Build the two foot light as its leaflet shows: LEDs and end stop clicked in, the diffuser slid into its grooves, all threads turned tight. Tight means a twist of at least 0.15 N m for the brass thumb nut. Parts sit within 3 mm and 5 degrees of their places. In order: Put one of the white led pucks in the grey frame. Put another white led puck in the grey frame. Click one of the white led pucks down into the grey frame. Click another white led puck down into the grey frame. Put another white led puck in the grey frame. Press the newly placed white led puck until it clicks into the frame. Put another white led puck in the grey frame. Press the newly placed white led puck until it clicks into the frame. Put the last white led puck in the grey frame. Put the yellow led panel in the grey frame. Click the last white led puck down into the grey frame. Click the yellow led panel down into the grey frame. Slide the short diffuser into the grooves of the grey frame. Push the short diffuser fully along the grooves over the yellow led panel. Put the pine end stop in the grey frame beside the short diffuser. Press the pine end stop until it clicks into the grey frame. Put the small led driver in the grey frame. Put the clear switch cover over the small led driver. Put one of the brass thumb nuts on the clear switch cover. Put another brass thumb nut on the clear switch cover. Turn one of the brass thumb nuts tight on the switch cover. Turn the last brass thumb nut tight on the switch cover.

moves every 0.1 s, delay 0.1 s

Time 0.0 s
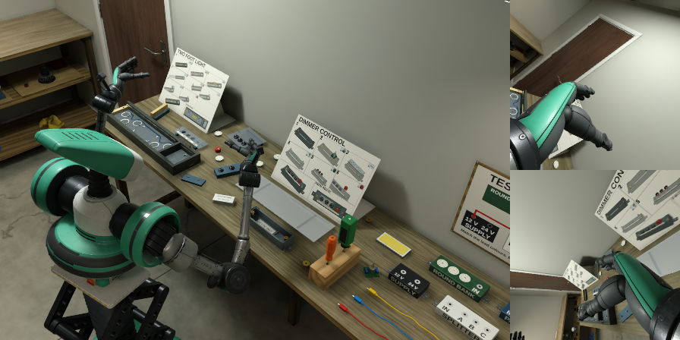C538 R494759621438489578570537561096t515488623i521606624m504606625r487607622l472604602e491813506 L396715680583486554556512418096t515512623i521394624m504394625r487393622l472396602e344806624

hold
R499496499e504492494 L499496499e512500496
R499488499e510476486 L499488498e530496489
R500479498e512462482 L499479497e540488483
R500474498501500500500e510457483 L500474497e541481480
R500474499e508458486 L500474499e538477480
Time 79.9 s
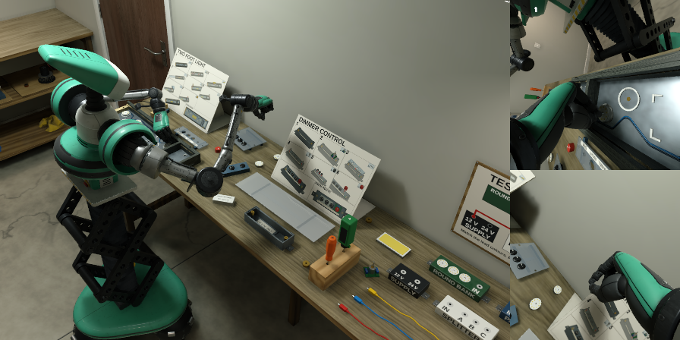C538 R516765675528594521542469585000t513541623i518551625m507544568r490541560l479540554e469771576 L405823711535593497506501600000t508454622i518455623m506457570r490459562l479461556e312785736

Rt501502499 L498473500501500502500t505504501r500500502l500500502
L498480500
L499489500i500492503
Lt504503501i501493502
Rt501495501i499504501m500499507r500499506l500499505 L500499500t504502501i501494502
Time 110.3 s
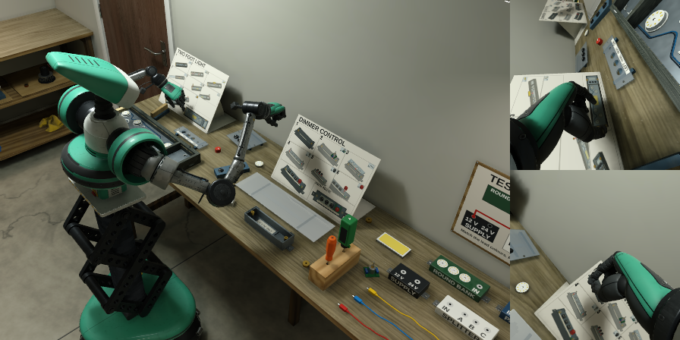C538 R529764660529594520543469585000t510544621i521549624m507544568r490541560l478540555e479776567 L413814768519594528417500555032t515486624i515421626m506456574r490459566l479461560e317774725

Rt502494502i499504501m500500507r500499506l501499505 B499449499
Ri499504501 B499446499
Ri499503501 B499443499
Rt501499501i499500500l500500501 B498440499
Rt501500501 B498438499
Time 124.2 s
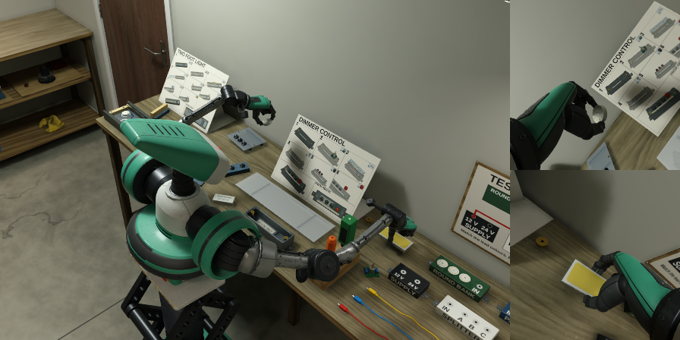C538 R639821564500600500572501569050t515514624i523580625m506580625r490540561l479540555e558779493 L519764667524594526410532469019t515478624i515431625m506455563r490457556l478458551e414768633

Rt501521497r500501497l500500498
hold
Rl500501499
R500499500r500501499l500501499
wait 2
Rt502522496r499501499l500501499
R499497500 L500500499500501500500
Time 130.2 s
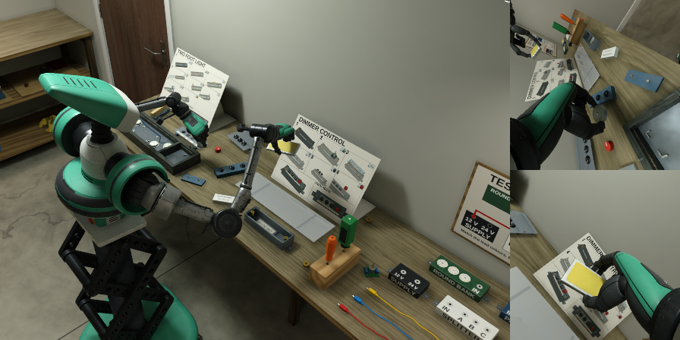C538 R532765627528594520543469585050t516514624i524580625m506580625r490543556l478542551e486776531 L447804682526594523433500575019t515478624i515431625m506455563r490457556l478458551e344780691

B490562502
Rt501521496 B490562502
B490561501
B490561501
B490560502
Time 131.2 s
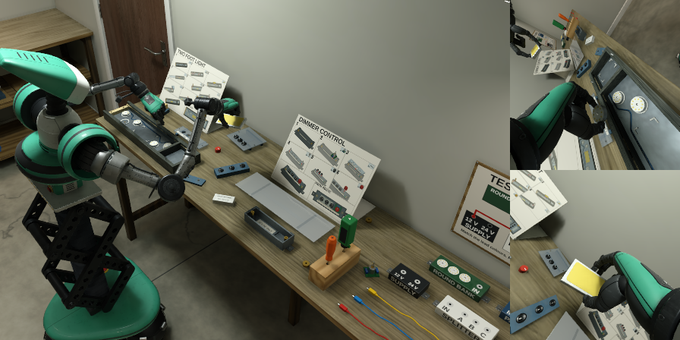C538 R481765670528594521542469585050t516514624i524580625m506580625r490543556l478542551e436776574 L395804724525594523433500574019t515478624i515431625m506455563r490457556l478458551e292780732

B492552501
B492550501
B492548501
B492546502
B493543501
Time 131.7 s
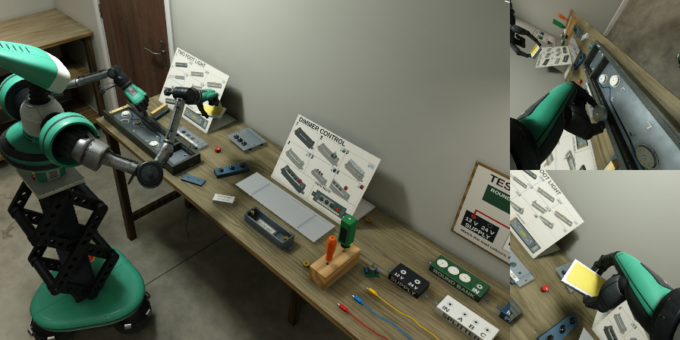C538 R459765688528594521542469585050t515514624i524580625m506580625r490543556l478542551e414776592 L373804741525594523432500574019t515478624i515431625m506455563r490457556l478458551e270780749

B493540501
B494537501
B494535501
B495532501
B495529501
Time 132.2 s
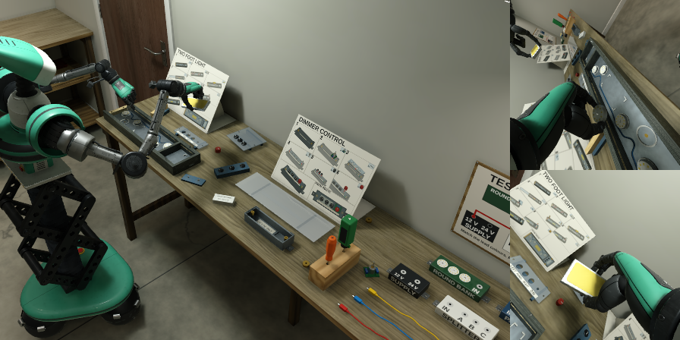C538 R443765701528594521541469586050t515514624i524580625m506580625r490543556l478542551e397776606 L357804754525594523432500573019t515478624i515431625m506455563r490457556l478458551e252780762

B496525500
B497522500
B497518500
B497515501
B498511501
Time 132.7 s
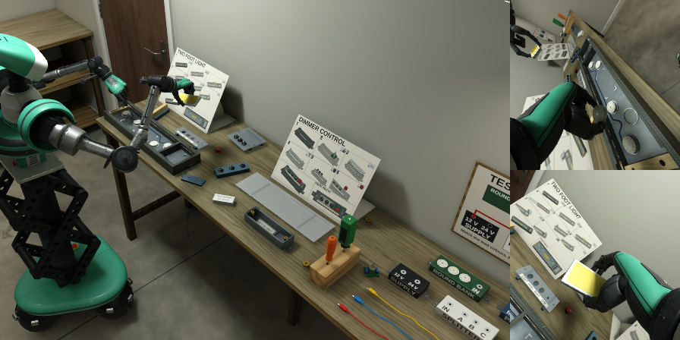C538 R433765709528594521541469586050t515514624i524580625m506580625r490543556l478542551e387776614 L347804762525594523432500573019t515478624i515431625m506455563r490457556l478458551e242780770

B499508500
B500505500
hold
hold
hold
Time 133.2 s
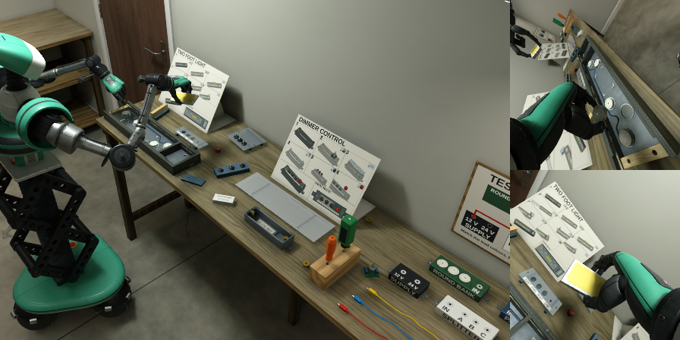C538 R430765711528594521541469586050t515514624i524580625m506580625r490543556l478542551e384776617 L344804764525594523432500573019t515478624i515431625m506455563r490457556l478458551e238780773

hold
hold
hold
hold
hold
L500511498
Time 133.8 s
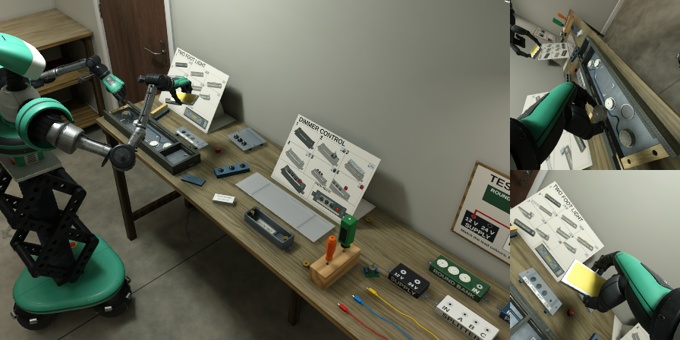C538 R430765711528594521541469586050t515514624i524580625m506580625r490543556l478542551e384776617 L344804764525594524432500573019t515478624i515431625m506455563r490457556l478458551e238780773

L500523497
L500531496
L500534496
L500533498
L500529499
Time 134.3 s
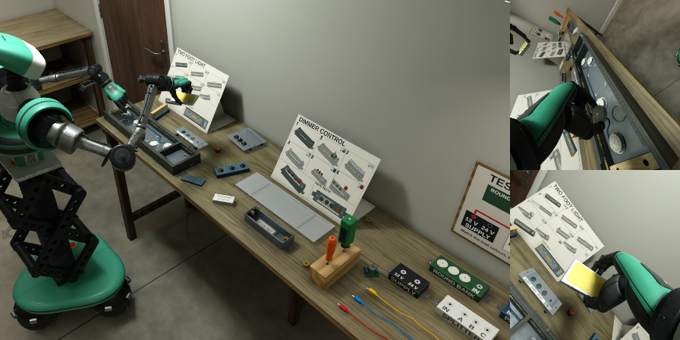C538 R430765711527594521541469586050t515514624i524580625m506580625r490543556l478542551e384776617 L344816763525594523432500573019t515478624i515431625m506455563r490457556l478458551e237784771

L500523500
L499517500
L500509500
hold
hold
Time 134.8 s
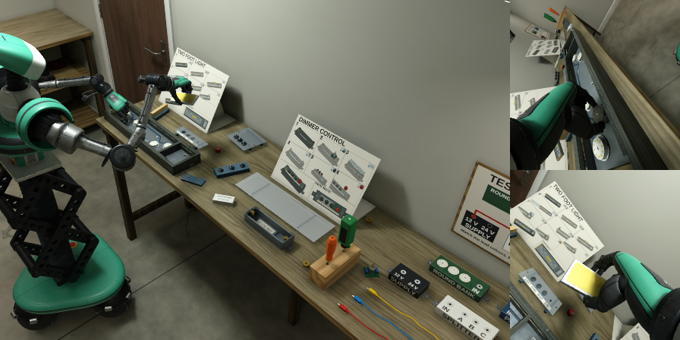C538 R430765711527594521541469586050t515514624i524580625m506580625r490543556l478542551e384776617 L344827762525594523432500573019t515478624i515431625m506455563r490457556l478458551e235787768

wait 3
L500501499
L500502499
L500504499
L500504499
hold
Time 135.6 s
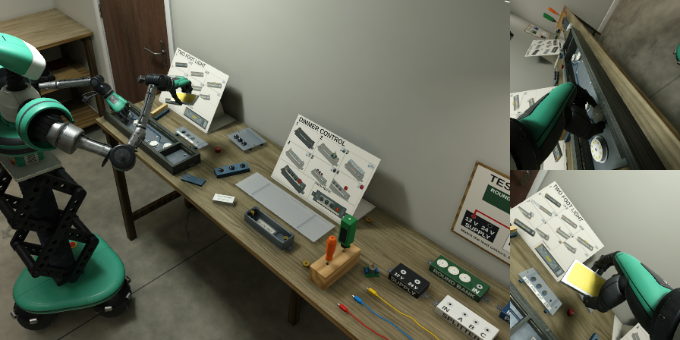C538 R430765711527594521541469586050t515514624i524580625m506580625r490543556l478542551e384776617 L345828762525594524432500573019t515478624i515431625m506455563r490457556l478458551e236788768

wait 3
Lt502488498
hold
hold
Lt501494499i501505499
Lt499500500i500501500
Lt500501500i500499500
Lt500501500i500498500
Lt500502500i500498500
Lt500503500i500497500
Lt500504500i500497500
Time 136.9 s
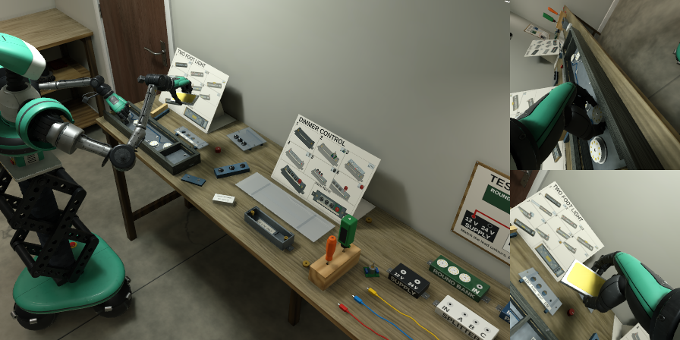C538 R430765711527594521541469586050t515514624i524580625m506580625r490543556l478542551e384776617 L345829762525594524432500573023t514481624i515428625m506455563r490457556l478458551e236788768

Lt500502500
Lt501500500
Li500499500m500501504r500501502l500501501
L499497500t501499500m500500506r500500504l501502505
L499492500m500500506r500501504l500501504
L500488500m500500506r500503504l500501503
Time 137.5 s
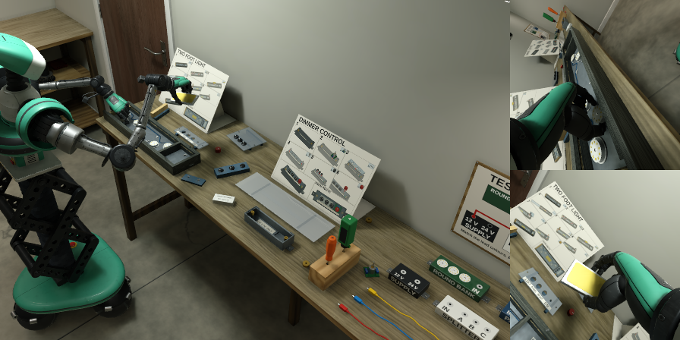C538 R430765711527594521541469586050t515514624i524580625m506580625r490543556l478542551e384776617 L344828762525594524432500573026t515482624i515425625m506456567r490458558l478460553e235788768

L500487500m500501505r500502504l500500502
L500490500r500501505
Lm500500502r500499503l501500502
Lr500500502
Ll500500502
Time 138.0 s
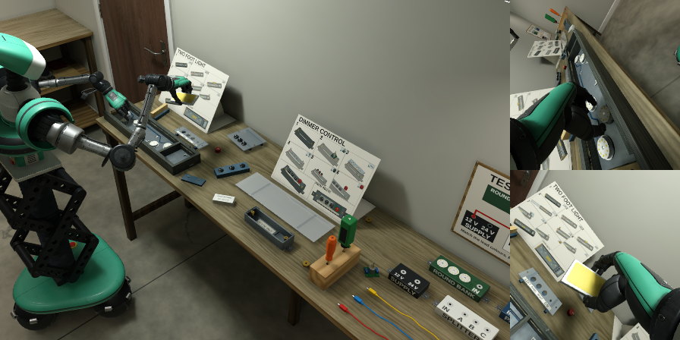C538 R430765711527594521541469586050t515514624i524580625m506580625r490543556l478542551e384776617 L345824762525594524432500573026t515482624i515425625m506457573r490460565l478460557e236787769

hold
Ll500500501
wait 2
Lt500495500i500505500l501501501
hold
Lt500495500i500505500
Lt500496500i500506500
Lt500496500i500506500
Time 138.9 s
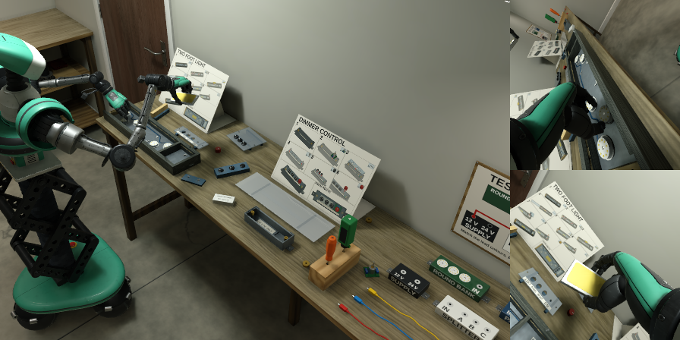C538 R430765711527594521541469586050t515514624i524580625m506580625r490543556l478542551e384776617 L345824762525594524432500573019t515477624i515430626m506456574r490460566l479461560e236787769

Lt500496500i500506500
Rt500521497i498489499m501490498 Lt500496500i500506500
Lt500495500i501506500
Lt500495500i501506500
Lt500495500i501506500
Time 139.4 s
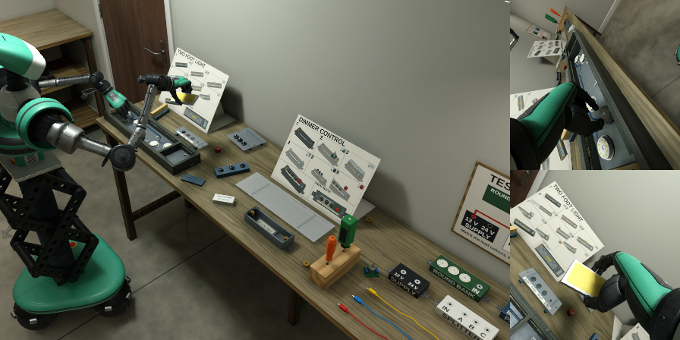C538 R430765711527594521541469586050t514514624i523579625m507580625r490543556l478542551e384776617 L345824762525594524432500573008t515471624i515439626m506456574r490460566l479461560e236787769

Lt500495500i501506500
Lt500495500i501506500
Lt500495500i501505499
Lt500495500i500504499
L498500500499499500500t500495500
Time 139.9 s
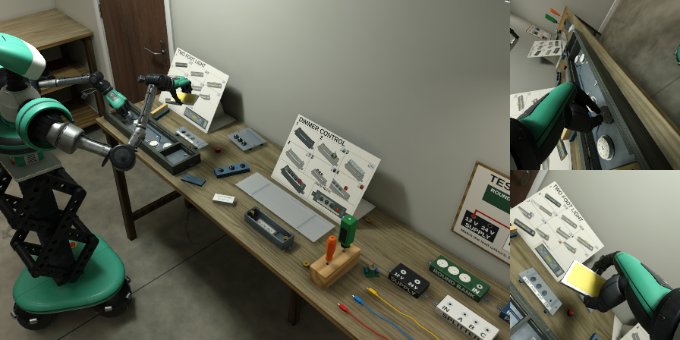C538 R430765711527594521541469586050t514514624i523579626m507580625r490543556l478542551e384776617 L345824762525594524432500573000t515464625i517448626m506456574r490460566l479461560e236787769

L496502499t500494500
Rt502522497i499490499 L495506499t500493498i501507498l500500499
L497510500t501491497i502510497m500500497r500500497l501500497
L499511500t500495498i501506498
L500514501t501491497i501509497m500500497r500500497l500500497
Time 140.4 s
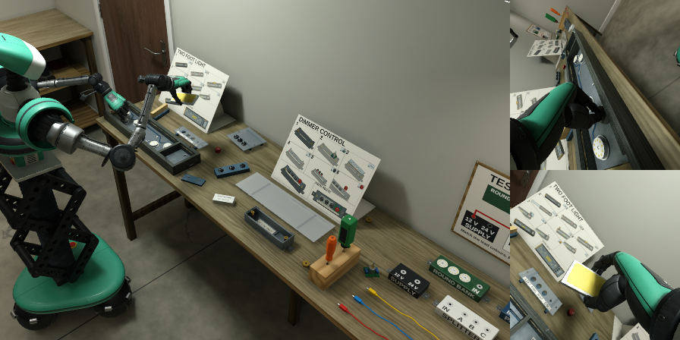C538 R430764711528594521541469586050t514514625i523580626m507580625r490543556l478542551e384776617 L343825762525594523431501573000t515460625i517449626m506456573r490460565l479461558e234787769

L500518501t502480492i503519492m500500497r500499497l500499498
L500522501t504471486i506528485m500500497r500500497l500499498
Rt503521496m499489497 L500524501t502486495i502512495m500500497r500500497l501499498
Lt502498500i499498501m500500499r500499500l500499500
L498520504t504485496i501507497m500500502r500499502l500500502
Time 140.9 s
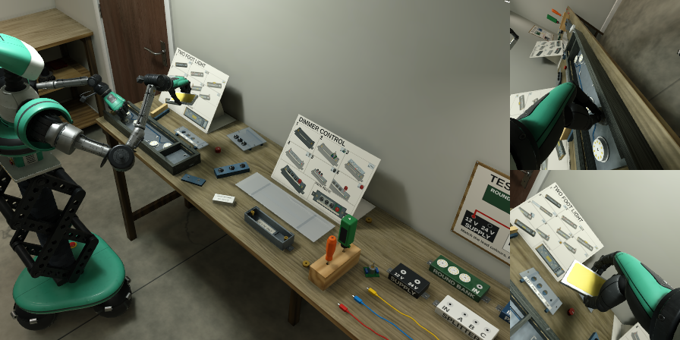C538 R430764710528594521541468586050t515514625i523580626m507580625r490543556l478542551e384776616 L344826761528593524431502573000t512460624i517453624m506456568r490460560l479460554e234788768

L498512504t505482495i502510496m500499500r500499500l500500501
L499504503t504497500i500497501m500500502r500500501l500501501
L499496502m500500503r500500502l500501502
L499493501m500501504r500501503l500501503
Lm500500503r500500503
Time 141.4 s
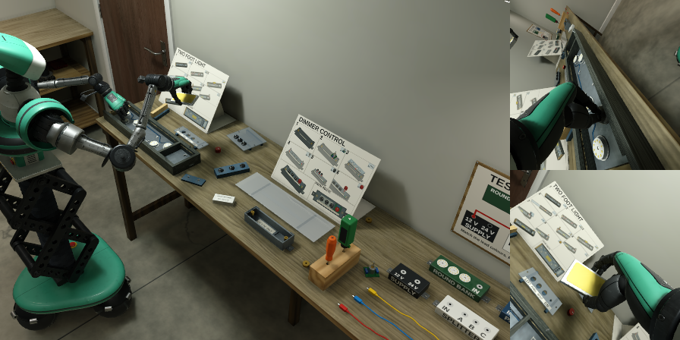C538 R431765711527594521541469586050t516514624i523580626m506579625r490543556l478542551e384777617 L343826762525594523431501573000t513460625i517450625m506456570r490459562l478461556e234787769

L499497499t502493498i500503499
Lt503487496i501509497m500500499r500500499l501500499
Rt500522496m500490498 Lt503488496m500500498r500500498l501499498
Lt502493498i500503499m500500499r500500499l500499499
Lt503493498i501504499
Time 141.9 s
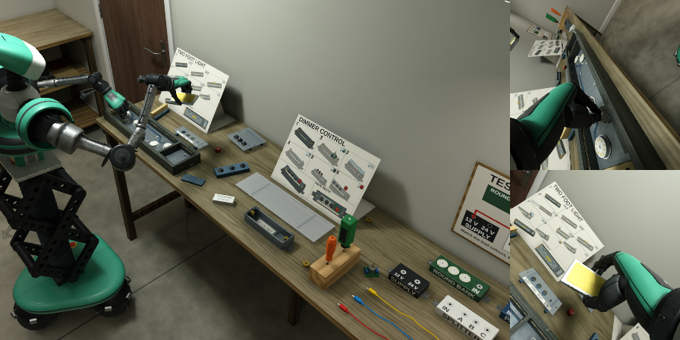C538 R430764711528594521541469586050t516514624i523580626m506579625r490543556l478542551e384776617 L343824762525594523431500573000t513459625i517450625m506456572r490460564l479461557e234787769

Lt503488496i501509497
L500498500i502510496m500500497r500500497l501499498
L500487500t503492497i501506498
L500475500t503496498i501502499m500500497r500500497l501499498
L499470499m500500497r500499498l500500498
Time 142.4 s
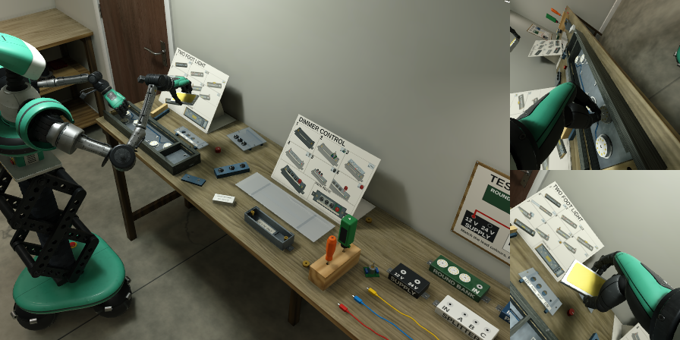C538 R430765711528594521541469586050t515514624i523580626m506580625r490543556l478542551e384776617 L343822762525594523431500573000t512458624i518449625m506456569r490459561l479459556e235786769

L499472499t502495498m500500499l500500499
L500483500r499499500l500501500
L500494500
hold
Lt502496499
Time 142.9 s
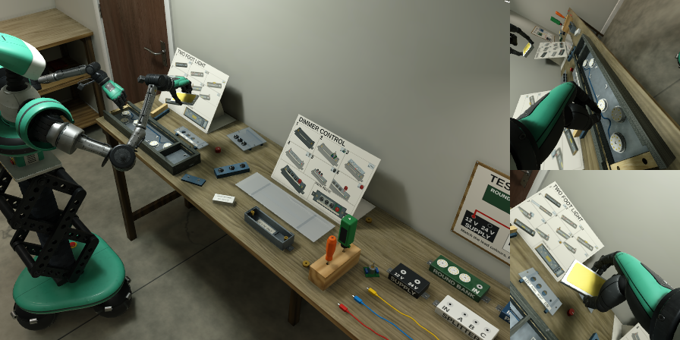C538 R430765711527594521541469586050t515514624i523580626m506580625r490543556l478542551e384776617 L343811762525594523431500573000t513459624i518448625m506456567r490459560l479460554e236783771

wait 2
R491506504500501501500 L499494506499496499500
R482515508501503502500 L498488513497492498500
R473524513501505503500 L497482519496488497500
R466529516501506504500 L496478523495485496500
R463532518501506505500 L496476525495484496500i501503499
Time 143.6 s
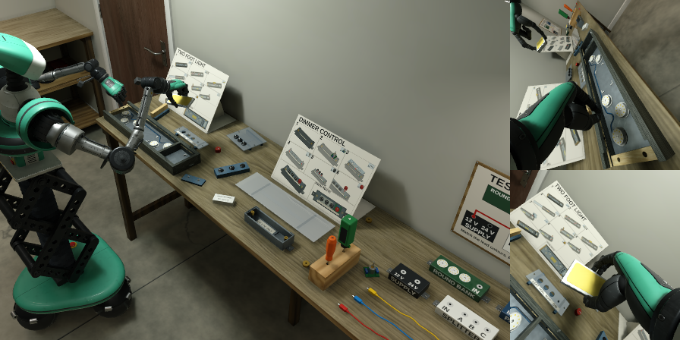C538 R424771714526594521545469584050t515514624i523580626m506580625r490543556l478542551e382780616 L342807767525594522424505565000t513459624i518448625m506456567r490458560l479460555e234782772

R463532518501506505500 L496476526496484496500t502496498
R463532518501506505500 L497476526496483496500e491489504
R463532517501507505500 L497475526496483496500
R463532517501507506500 L497475526496483496500i500502499
R463532518500506506500 L496476526497483496500
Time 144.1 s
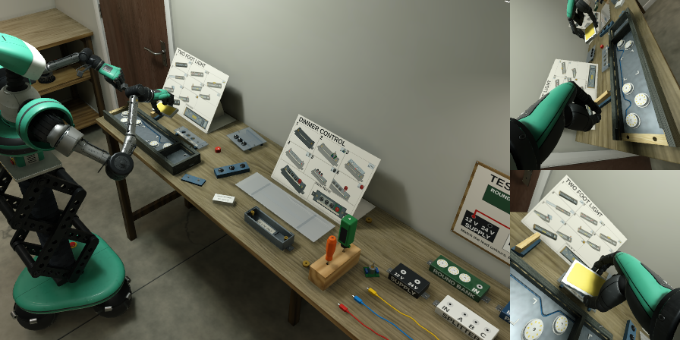C538 R404788723520596520558472577050t515514624i523580626m506580625r490543556l478542551e377790621 L341794780525594522409515538000t513459623i519449625m506456567r490458560l479460555e229777773

R463532518497506506500 L496476525497483496500
R464531519495507507500 L497475525497483496500t501497499
R466531519492507509500 L497476525497483496500
R468529518490506510500 L496476526497483496500
R474522514490505509500 L496476526496483496500
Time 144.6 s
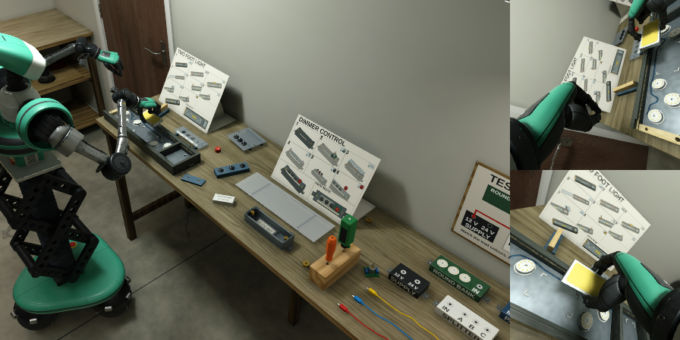C538 R384806733509599512570485570050t515514624i523580626m506580625r490543556l478542551e369799633 L339781794525594524403524507000t513459623i518448625m506456567r490458560l479460555e227773774

R481515510493503506500 L497476525496484496500
R490508505496501503500 L497475524497484496500
L497476523497484496500
L497481519498486497500
L498486514499490498500
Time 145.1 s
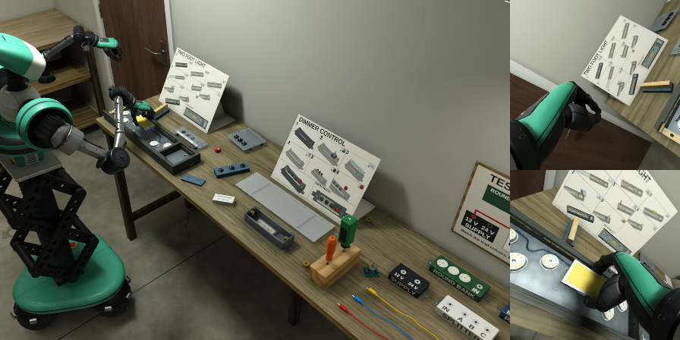C538 R375813737500600500574500567050t515514624i523580626m506580625r490543556l478542551e366800643 L337768808524594525408530475000t513459623i518448625m506456567r490458560l479460555e230770776

L499492508499495499500
hold
hold
hold
hold
R501508500
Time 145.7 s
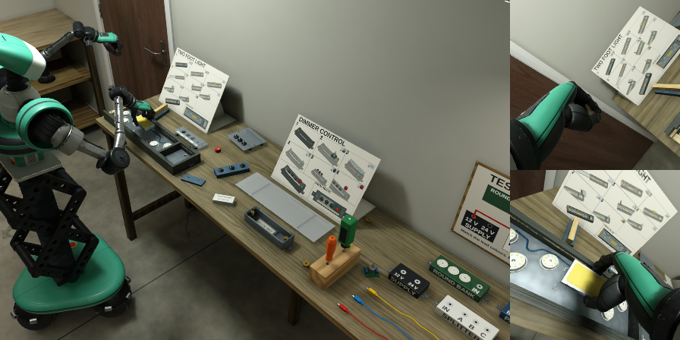C538 R375813737500600500574500567050t515514624i523580626m506580625r490543556l478542551e366800643 L336764812523594526411531466000t513459623i518448625m506456567r490458560l479460555e232769776

R503518500
R502524500501500501500
R501525499
R500520499
R499514500
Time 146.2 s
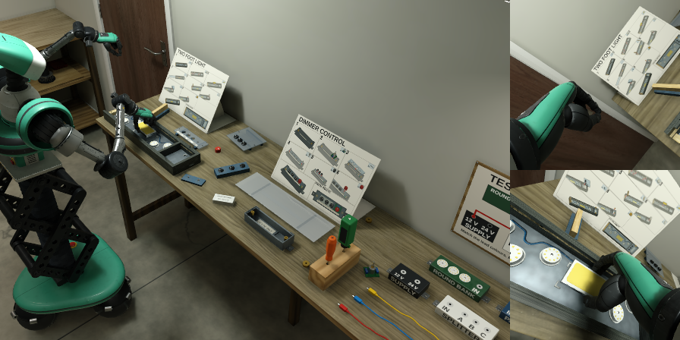C538 R376824737499600501574500567050t515514624i523580626m506580625r490543556l478542551e364803639 L336765812523594526411531466000t513459623i518448625m506456567r490458560l479460555e232769776

R499507500
hold
hold
R500499500
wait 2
R500500500499499500500
R500501501499498499500
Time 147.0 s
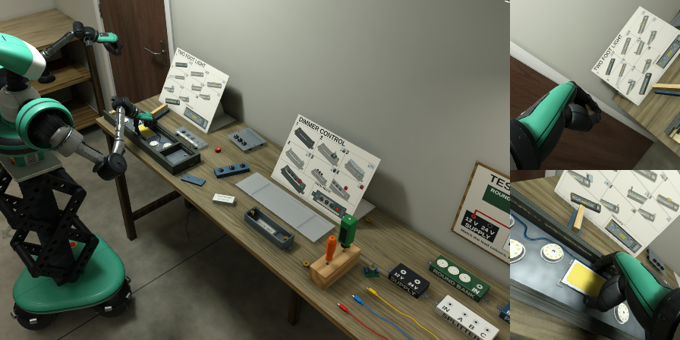C538 R376826737499600501574500567050t515514624i523580626m506580625r490543556l478542551e363804638 L336764812523594526411531466000t513459623i518448625m506456567r490458560l479460555e232769776

R500503501
R500505500
hold
hold
hold
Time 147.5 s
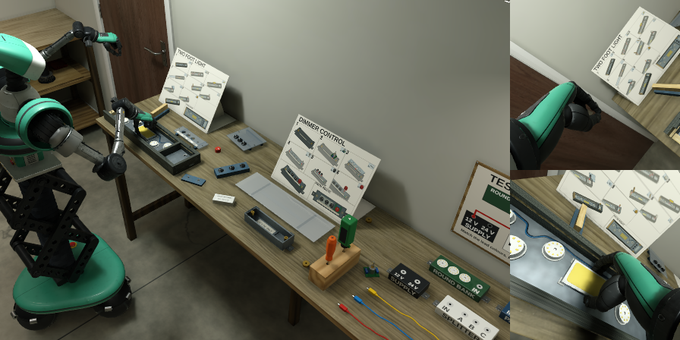C538 R376828737501600501573499569050t514514624i523580626m506580625r490543556l478542551e363804638 L336764812523594526411531467000t513459623i518448625m506456567r490458560l479460555e232769776

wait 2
Rt501511499i500495500m500495499
Rt500499500i500499500m500499500
Ri500501500m500501500
Rt500498500i500501500m500501500
Rt500498500i500502500m500502500
Rt500497500i500502500m500503500
R501501500t500497500i500503500m500504500
Rm500504499
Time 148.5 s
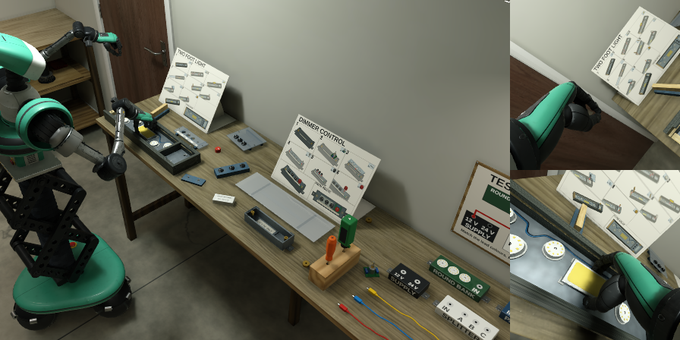C538 R376828737501600501573499569058t514510624i524584626m506582626r490543556l478542551e363804638 L336764812523594526411531467000t513459623i518448625m506456567r490458560l479460555e232769776

R501498500i500501500m500504499
R501492500i500499500e504495502
R501488501m499503500
R500487501
R500490500
Rm500498500r500499502l500499501
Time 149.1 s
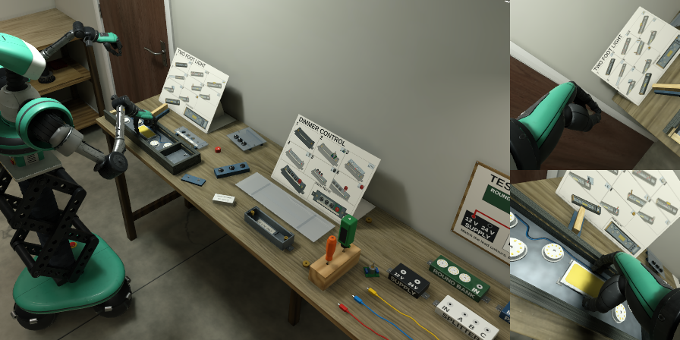C538 R376824737500600500573500569061t514509624i524584626m506587625r490543556l478542551e364803639 L336764812523594526411531467000t513459623i518448625m506456567r490458560l479460555e232768776

Rr500497503l501497503
Rm501498500r500498506l501498505
Rr500499504
Rl500500502
Rr500500502l500500503
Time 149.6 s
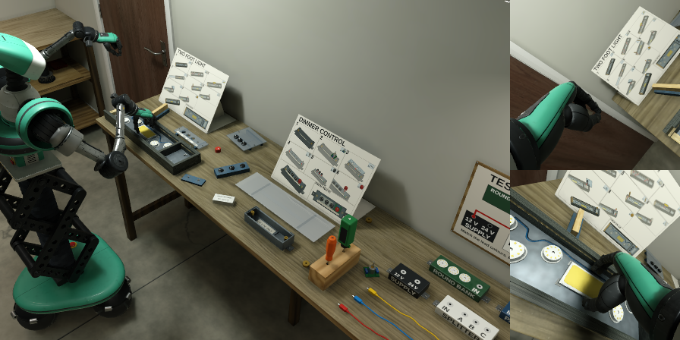C538 R376823737500600500573500569060t514509624i524584626m506585625r490540561l479539555e364802639 L336764812523594526411531466000t513459623i518448625m506456567r490458560l479460555e232768776

hold
Rr500500502l500500503
Rt501505500i500496499m500495500r500500503l501500502
hold
Rt500505500i500495500m500495500r500500502
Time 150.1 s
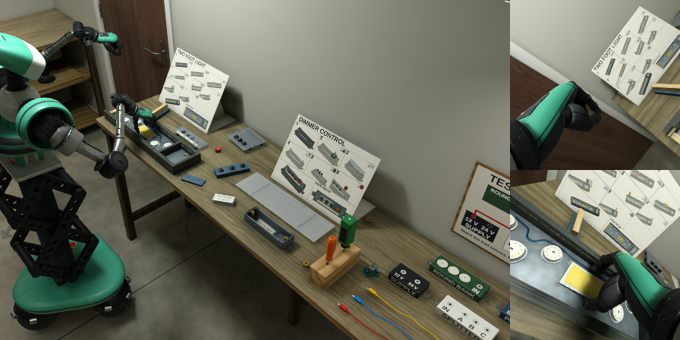C538 R376823737500600500573500569055t515511624i524582625m506582625r490540565l479539559e364802639 L336764812523594526411531466000t513459623i518448625m506456567r490458560l479460555e232768776

Rt500504500i500495500m500495500
Rt500504500i500495500m500495500
Rt500504500i500495500m500495500
Rt500504500i500496500m500495500
Rt500504500i500496500m500495500
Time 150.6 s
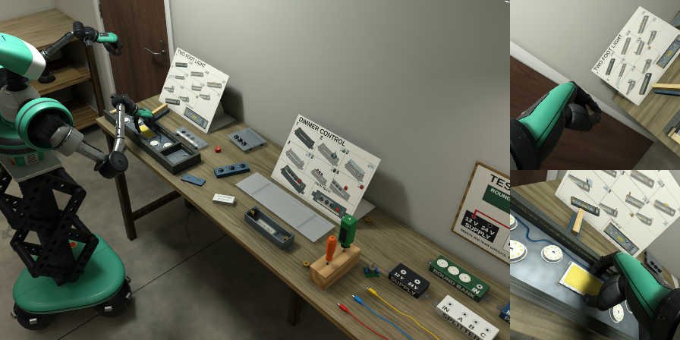C538 R376823737500600500573500569041t515518624i524574625m506574625r490540566l479539560e364802639 L336764812523594526411531466000t513459623i518448625m506456567r490458560l479460555e232768776

Rt500504500i500496500m500495500
Rt500504500i500496500m500495500
Rt500505500i500496500m500495500
Rt500505500i500496500m500495500
Rt500505500i500496500m500495500
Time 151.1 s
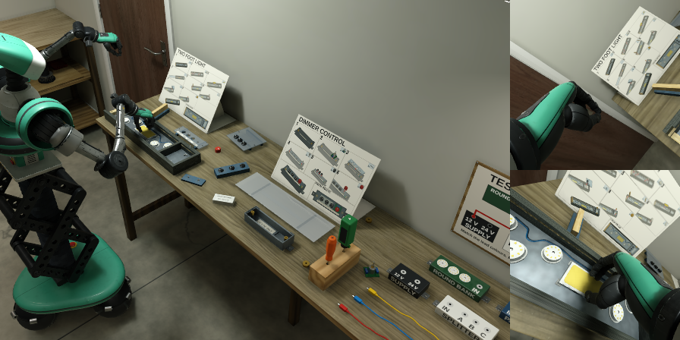C538 R376823737500600500573500569028t515524625i524568625m506566625r490540566l479539560e364802639 L336764812523594526411531466000t513459623i518448625m506456567r490458560l479460555e232768776

Rt500505500i500496500m500495500
Rt500505500i500496500m500495500
Rt500505500i500496500m500495500
Rt500505500i500495500m500495500
Rt500505500i500495500m500495500
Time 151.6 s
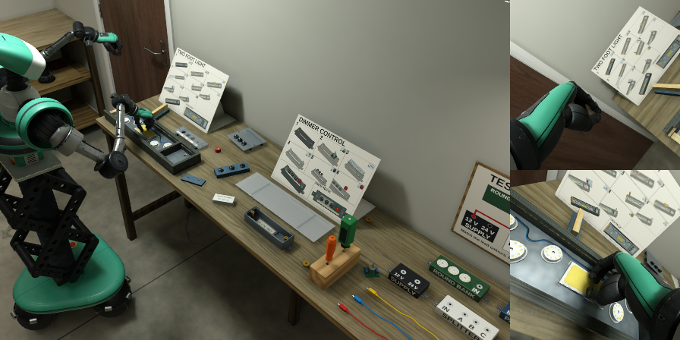C538 R376823737500600500573500569013t515532625i524561625m506558625r490540566l479539560e364802639 L336764812523594526411531466000t513459623i518448625m506456567r490458560l479460555e232768776

Rt500505500i500495500m500495500
Rt499505500i500495500m500495500
Rt499505500i500495500
Rt500506500i500495500m500498500
Rt500504499i500498499m500498499
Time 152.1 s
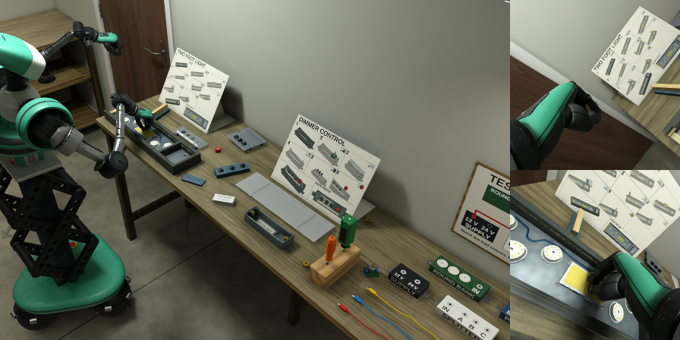C538 R376823737500600500573500569000t515539625i524554626m506551625r490540566l479539560e364802639 L336764812523594526411531466000t513459623i518448625m506456567r490458560l479460555e232768776

Rt501512496i499494498m499494497r500500498l500500498
Rt502521491i497490496m499489495r500500497l500500497
Rt501514495i498494498m499493497r500500497l501500497
Rt500503499i500499500m500498499r500500497l501501497
Rt500502499m499500499r500500497
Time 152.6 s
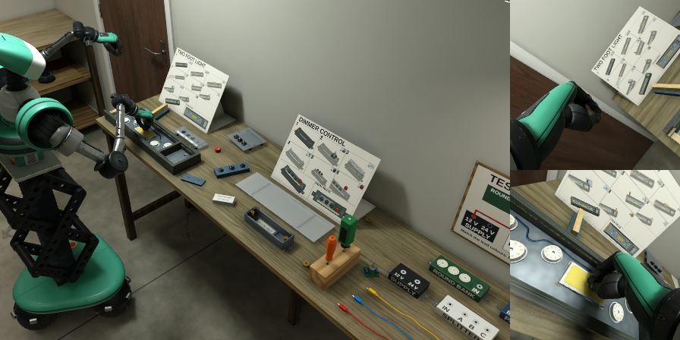C538 R376823737500600500573500569000t515543624i523551625m506549625r490540563l479539557e364802639 L336764812523594526411531466000t513459623i518448625m506456567r490458560l479460555e232768776

Rr500500497l500500498
Rr500501498l500501499
R500502500
R500505501500499501500r500501500
R500509501l500500501
R500510500m500498499
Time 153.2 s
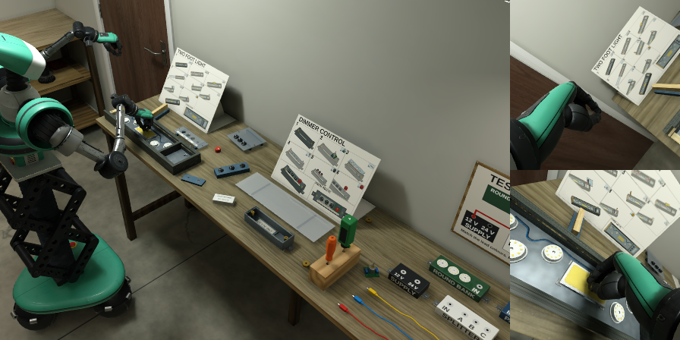C538 R376824737500600500572500569000t515542624i524551625m506550625r490541560l479541554e364803639 L336764812523594526411531466000t513459623i518448625m506456567r490458560l479460555e232768776

R500511500
R500515499t501513495i498495497m500494497r500500501
R500519499t503523490i497490495m499489494r500500499l500500499
R500522499t504527487i497487494m499488493r500501498l500500498
R501524500
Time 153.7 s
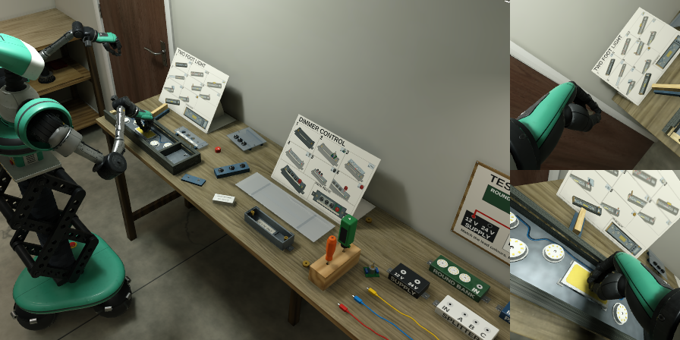C538 R376825737500600502572499569000t514544623i523550624m506549624r490541560l478541555e364803638 L336764812524594526411532467000t513459623i518448625m506456567r490458560l479460555e232768776

Ri497489495r499501498l500501498
R502519501i496491496r499501498l500501498
R502512501r500501498
R502504501
R502496500
